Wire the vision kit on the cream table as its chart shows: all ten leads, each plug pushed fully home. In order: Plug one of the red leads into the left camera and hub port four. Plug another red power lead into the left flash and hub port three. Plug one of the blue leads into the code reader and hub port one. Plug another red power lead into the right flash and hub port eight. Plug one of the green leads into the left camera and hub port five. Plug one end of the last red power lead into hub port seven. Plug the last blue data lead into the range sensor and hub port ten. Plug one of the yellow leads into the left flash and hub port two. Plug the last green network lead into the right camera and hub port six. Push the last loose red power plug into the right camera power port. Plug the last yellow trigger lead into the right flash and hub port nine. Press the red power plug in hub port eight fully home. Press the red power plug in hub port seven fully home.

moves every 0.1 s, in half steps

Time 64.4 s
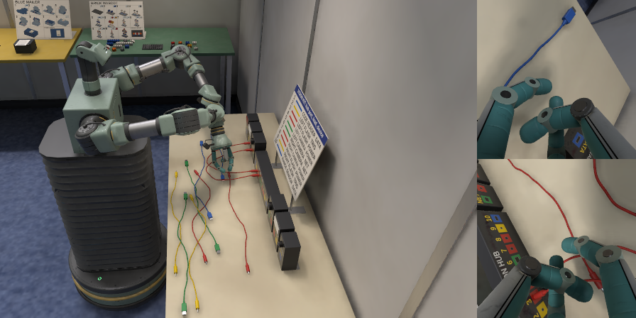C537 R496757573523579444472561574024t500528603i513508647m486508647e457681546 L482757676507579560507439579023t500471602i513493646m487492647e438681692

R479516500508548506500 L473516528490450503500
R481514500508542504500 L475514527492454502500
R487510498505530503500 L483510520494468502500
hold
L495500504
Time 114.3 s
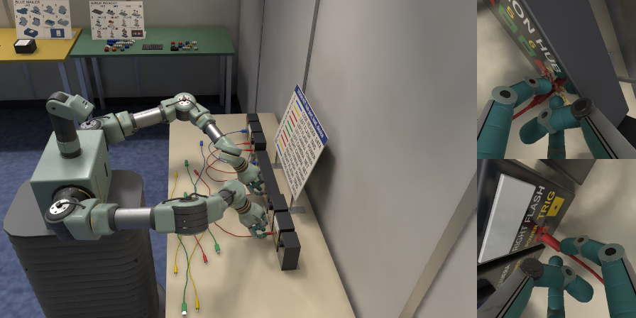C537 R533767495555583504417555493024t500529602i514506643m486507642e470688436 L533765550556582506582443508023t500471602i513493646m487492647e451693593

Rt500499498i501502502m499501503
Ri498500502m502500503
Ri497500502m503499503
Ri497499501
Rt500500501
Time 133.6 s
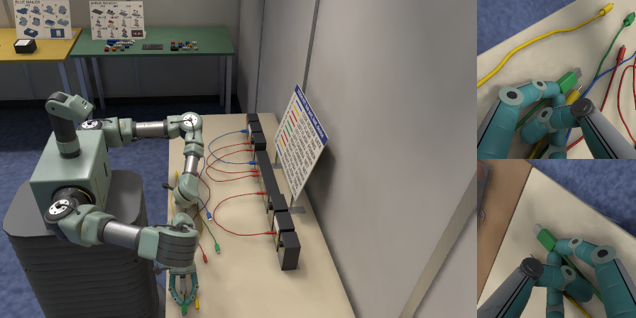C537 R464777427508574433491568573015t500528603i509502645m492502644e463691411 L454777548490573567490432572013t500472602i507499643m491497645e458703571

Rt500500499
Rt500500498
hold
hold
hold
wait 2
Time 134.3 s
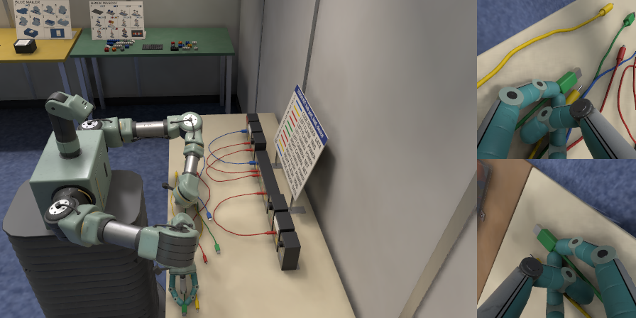C537 R464777427508574433491568573015t500529601i509502645m492502644e463691411 L454777548490573567490432572013t500472602i507499643m491497645e458703571

hold
R498480501 L497482503
R499462503 L498464501
R497438505 L497438499
R496420508498496501500 L497422499500504500500
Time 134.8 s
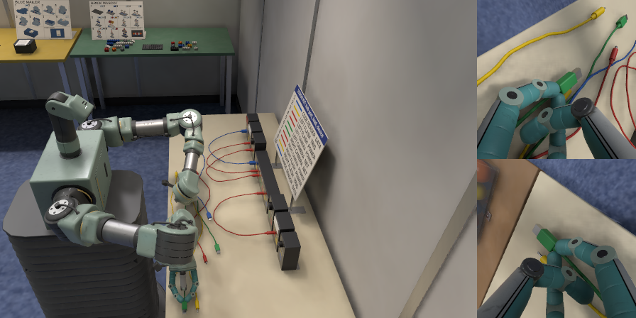C537 R464773427508574433491568573015t500528601i509502644m492502644e463688410 L454773548490573567490432572013t500472602i507499643m491497645e458699572

R502406518500488500500 L502406508497512499500
R509400535501480502500 L509400522497518499500
R525412563501476502500 L521412552496522499500
R540434590501476502500 L531434578496524501500
R551454607501476502500 L540456597496522501500
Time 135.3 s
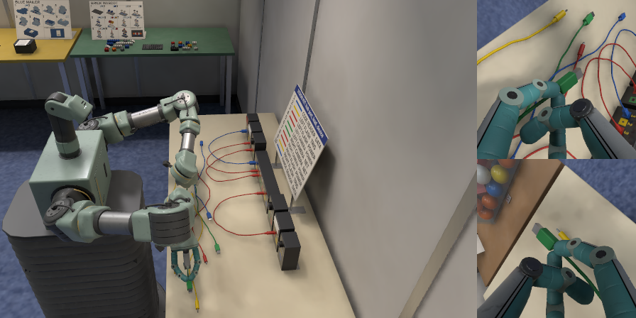C537 R469755437516574435481567572013t500529601i507501644m493501644e460674415 L458755555498575566499434575013t500472602i506499643m491497645e454683578

R555468612501478502500 L541468602498522501500
R551472605501478502500 L540474597497520499500
R545476595501480502500 L535476588497518499500
R537480581503484501500 L531480576497516499500
R533482569503486501500 L525482565499512498500
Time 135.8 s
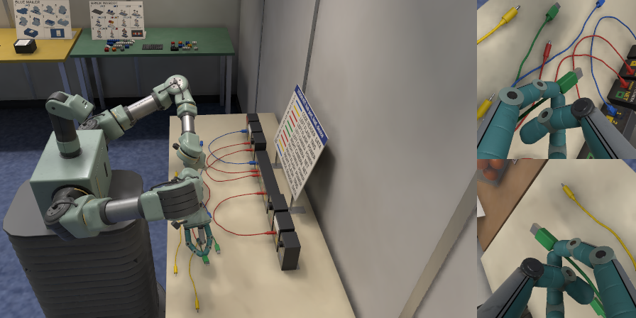C537 R479751457523575438470566569012t500528601i507501644m493501643e464670432 L466751573507576564508435576013t500472602i506499643m491497645e445675595

R527486557502490499500 L521486552500510500500
R522488543500490500500 L515488541500508500500
R513492527 L510490526
hold
hold
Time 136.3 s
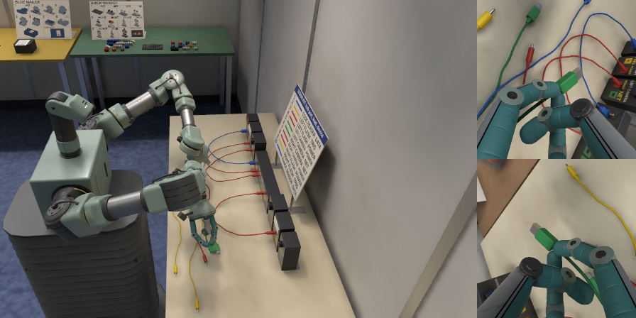C537 R482749464526575439467566567012t500529601i507501644m493501643e464669439 L469749580509577564512436576013t500472602i506499643m491497645e440673601

R497498499502500499500
hold
hold
hold
L497498499
R499498496 L497498497
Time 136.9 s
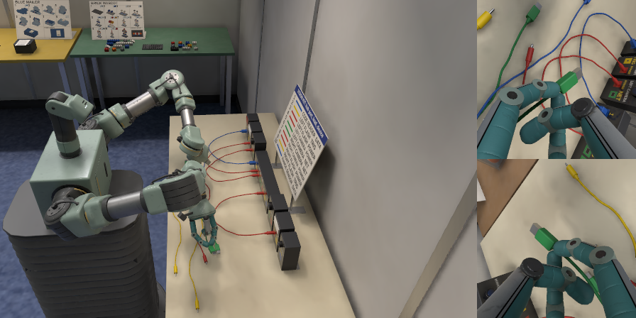C537 R482749464526575440467566568012t500528601i507501644m493501643e464669439 L469749580509576564511435576013t500472602i506499643m491497645e440673601

L498498494
hold
hold
hold
hold
hold
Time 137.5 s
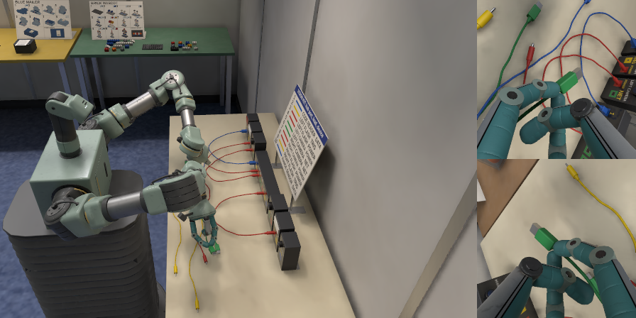C537 R483749463526575440467566568012t500528601i507501644m493501643e464669438 L469749580509576564511435576013t500472602i506499643m491497645e441673601

B500503500
B500513500
B500528500
R496496508 B500542500
B500553500
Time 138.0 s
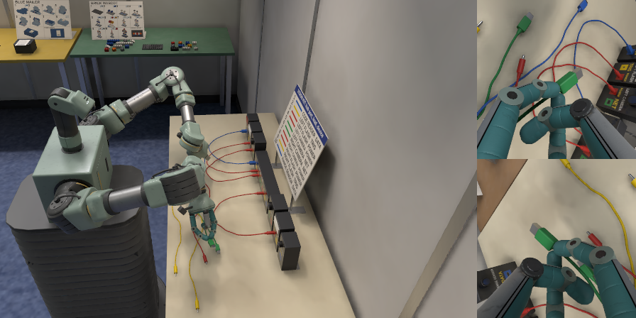C537 R481749474526576440467565568012t500529601i507501644m493501644e463669448 L468749590509576564512435575013t500472602i506499643m491497645e439673610

B500560500
B500563499
B500560499
L498496494 B500553500
B500543500
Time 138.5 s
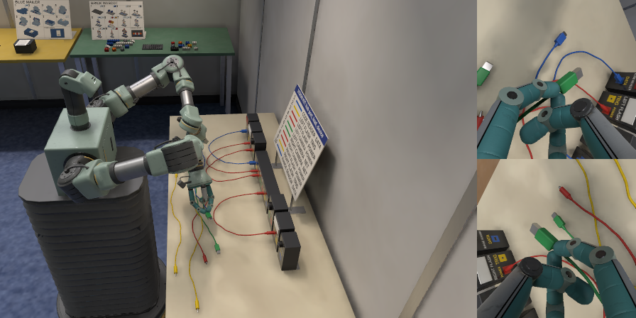C537 R478749504526575439467566568012t500528601i507501644m493501644e460669476 L464750621510577564512436576013t500472602i506499643m491497645e436673639

B500529500
B500514500
hold
hold
hold
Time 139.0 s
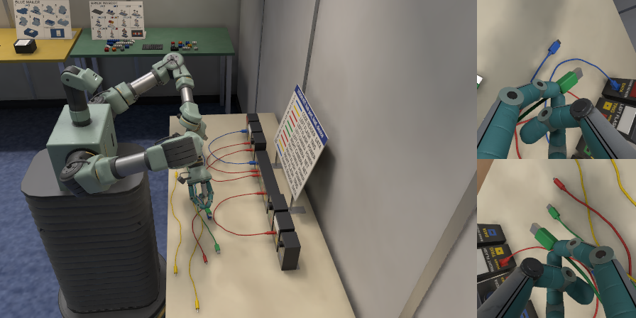C537 R477750508526576440467565568012t500529601i507501644m493501644e459669483 L464749624510576564512435575013t500472602i506499643m491497645e436673646

hold
hold
hold
hold
hold
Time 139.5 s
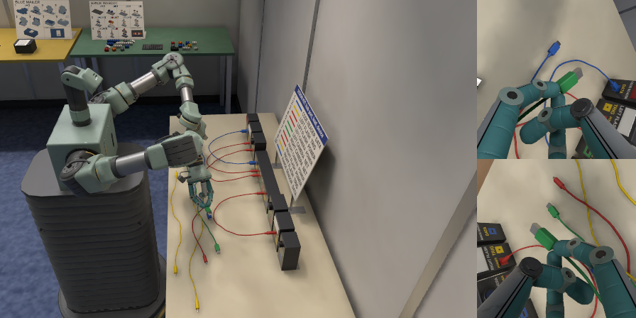C537 R477749509526575440467566568012t500528601i507501644m493501644e459669484 L464750626510576564512436576013t500472602i506499643m491497645e435673646

R507502515500492500500 L507500508500508500500
R516508537501482502500 L517506520497518499500
R528514567503470503500 L531514538496528499500
R534518586503460503500 L541518548494538500500
R541522600504454505500 L547522554494544500500
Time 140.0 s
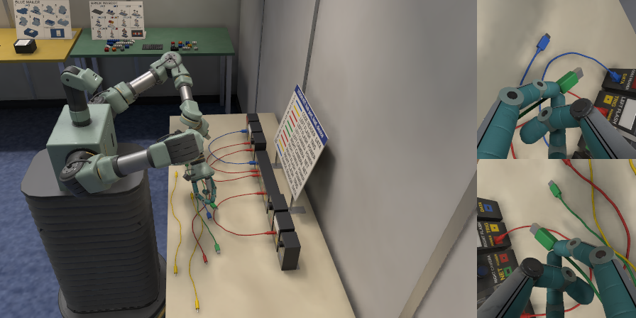C537 R481751517532576444458565564012t500529601i507501644m493501644e460671489 L468751630517578561520437575013t500472602i506499643m491497645e433674651

R545524605504450505500 L549522554492548501500
R548524604504448505500 L550520545493548498500
R549522600505446503500 L552518532493548498500
R547518592505448503500 L556516511493548498500
R546514584505448503500 L558514492491550499500
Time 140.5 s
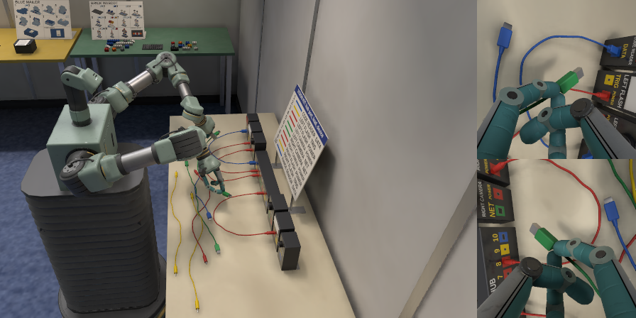C537 R491756538547579459437562546012t500528601i507501644m493501644e461675500 L479756638535580548544441567013t500472602i506499643m491497645e425679663

R544512578504448505500 L562510470491550499500
R545510574504448505500 L563510454491550499500
R547508573506446504500 L562508444491550499500
R546510571506446504500 L563508440491550499500
R545510569506446504500 L560510439491550499500
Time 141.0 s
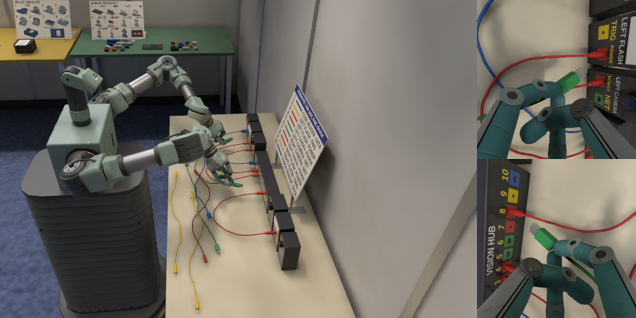C537 R501759554555581480422558523012t500529601i507501644m493501644e463680503 L492759630548583529564444552012t500472602i506499643m492497644e425684665

R545512567506448504500 L558512439491550499500e518526490
R542518564506448504500 L556518444491550499500
R542524560506448504500 L555524449491550499500
R545530549503454503500 L556530459493544498500
R552532538503464501500 L558532471496534499500
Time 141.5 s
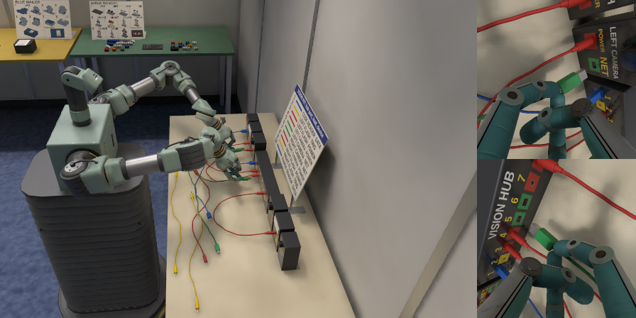C537 R511764568555584503417555493012t500528601i507501644m493501644e465687503 L505764618554584505579447530012t500472602i506499643m493498643e428690664

R552530523503478501500 L556528484497522499500
R545524515 L546522493
R529514505 L531514498
hold
hold
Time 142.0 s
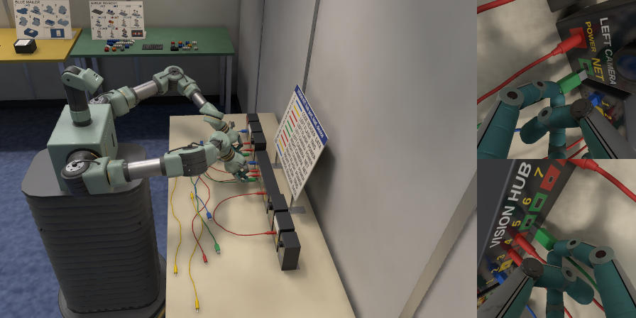C537 R518768571554584507417554488012t500529601i507501644m493501644e466694504 L513768617555584501581447524012t500472602i506499643m493498643e431695661

hold
hold
R499496496 L498504501
L498510501
R501496496 L501510502
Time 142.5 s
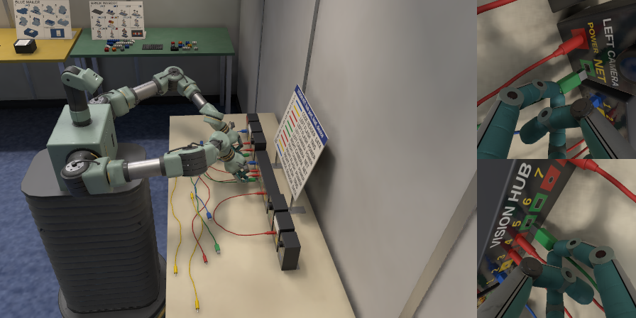C537 R518768571554584508417554488012t500528601i507501644m493501644e466694504 L513769617555584501581447524012t500472602i506499643m493498643e431695661

R501496497
R505496496 L504500501
R506496498 L506498498
R508496499 L508496499
R508496499502500499500 L508494498
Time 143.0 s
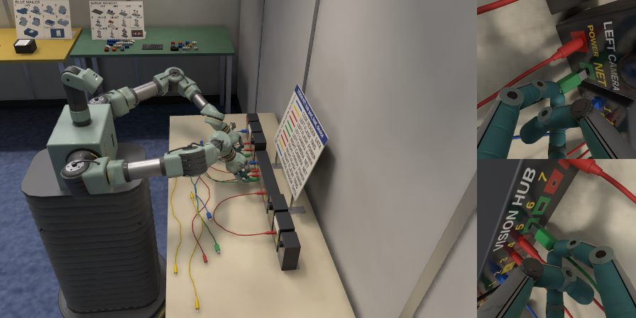C537 R520768571554584508417554488012t500529601i507501644m493501644e466694504 L514770617555584501581447524012t500472602i506499643m493498643e432696660

R506496498513500500500 L506488498509498501500
R503496495523502501500 L503482495518496503500
R502496493523502501500 L500482494518496503500
R502494493 L500486494e519480473
R503494497 L503492497
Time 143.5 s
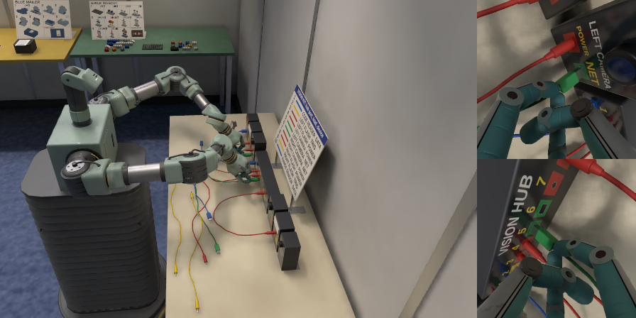C537 R521768571553583516417555495012t500528601i507501644m493501644e466697498 L515768617554584509581446522012t500472602i506499643m493498643e435693656

R506494500 L507494502502500499500
R511494501 L511494503
R515494500 L513494502
L513494500t500500501
hold
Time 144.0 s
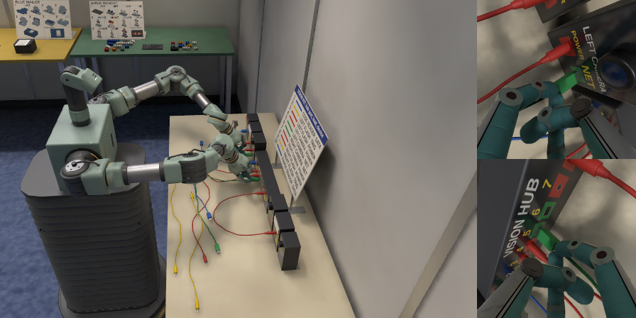C537 R522767571553583517416555495013t500529601i507503644m493503644e466697498 L517768617554584509581446521013t500472602i507497644m494496644e435692655

R506496498500500500500 Lt500500499m509504495
R504496499 Lt500500498
hold
hold
hold
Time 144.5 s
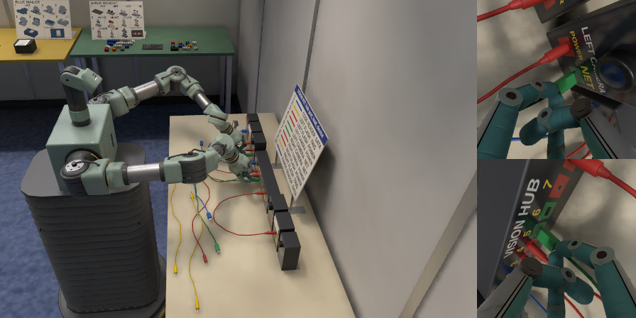C537 R522767571553583516416554495013t500528601i507503644m493503644e466697499 L517768617553584509581446521013t500472600i507497644m493495644e436692655

R510496499 L508494499
R519494500 L517494501
R525494500 L523492501
R530492501 L528494502
R534494500i491493494m509493494 L531494505
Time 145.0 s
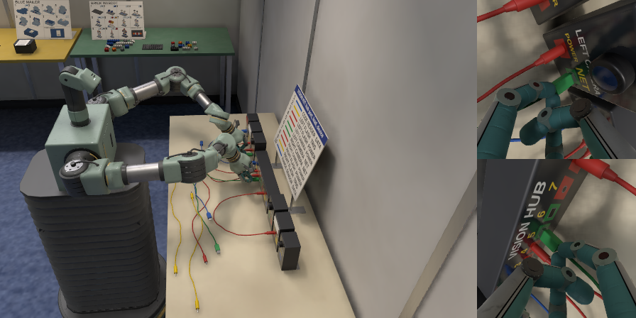C537 R524767572552584516416554495016t500529601i507507645m493507645e466698500 L518767617553584509582446521016t500472601i508494645m494492644e436692654

R535494499t500500501 L533494504
R533496498i492493495m509491493 L528496503
R527496498t500500502
Rm508492495 Lm506509496
Lt500500501
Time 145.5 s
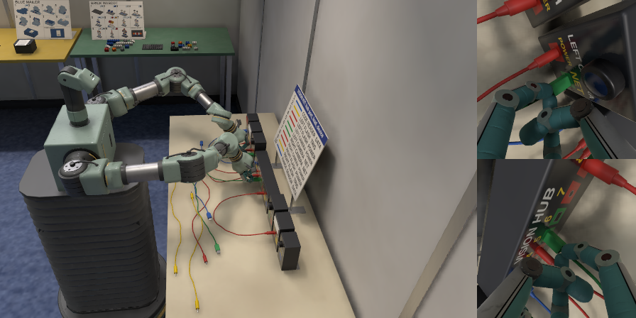C537 R526766572552584517416553495021t500529603i507512645m493512645e466699501 L520766618552585509582447522020t500472600i508490646m494487645e437693652

hold
hold
R510502497 L508502499
R501506496 L499504498
R492508496 L492506496
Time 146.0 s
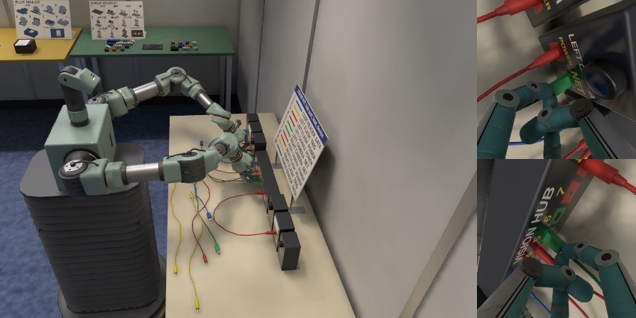C537 R525766572552584517416554495020t500529603i507511645m493510645e466699501 L520767618553585509582447522018t500472602i508492645m494489645e437693653

R488508495 L486508496
R490504495
R494502496 L492502496t500500499i488506493
Ri493496496 Li488503494
hold
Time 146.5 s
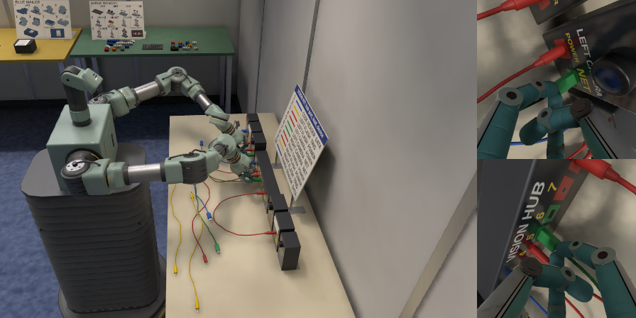C537 R524768572553583517416554495014t500529603i507505644m493504644e467698499 L519768617554584509581446521013t500472601i507498644m494495644e436693654

Rm507496496 Lt500500501i488501494m506504497
Rt500500499i493496497 Lt500500502
Rt500499498i494496496m507495496 Li509495499m492495499
hold
Lm492494499
Lt500500499i506496502m494496502
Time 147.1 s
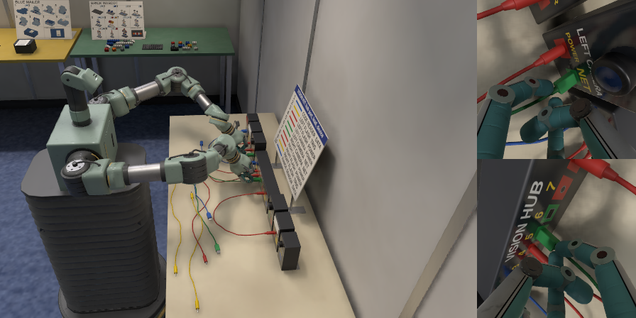C537 R524768572553583517416554495013t500528601i507503644m493503644e466698499 L519768617554584509581446521021t500472603i512494643m488492643e436693654

Lt500500498i501499503m499500503
Li499499503m501502503
hold
Li498500501m502502501
Lt500500501
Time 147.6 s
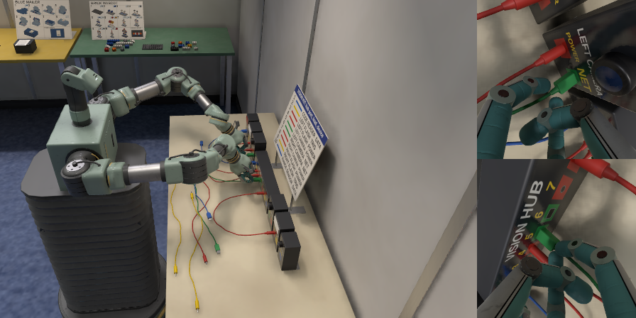C537 R524768572553583517416554495012t500527601i507503644m493503644e466698499 L519768617554584509581446521025t500472600i514492646m486491646e436693654

hold
Lt500500502
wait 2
Ri509505499m490506500
Rt500501501m491505499
hold
Rt500501502i505503502m493504502
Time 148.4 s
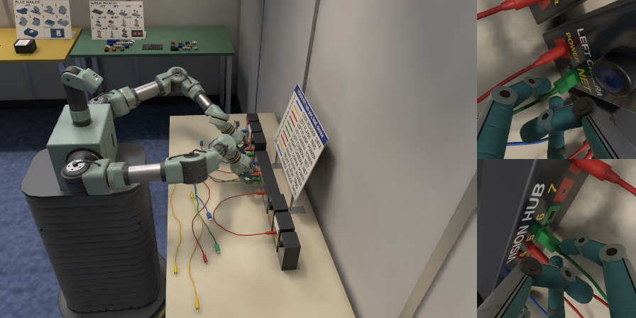C537 R524768571553583516416555495024t500528602i514507643m486507643e466698499 L519768617554584509581446521024t500472603i514492647m487492647e436693654

Rt500500501i500501503m499501503 L497496499
Rm501500503
Rt500500499i498499502
Rt500500498i498499501m503499501
hold
hold
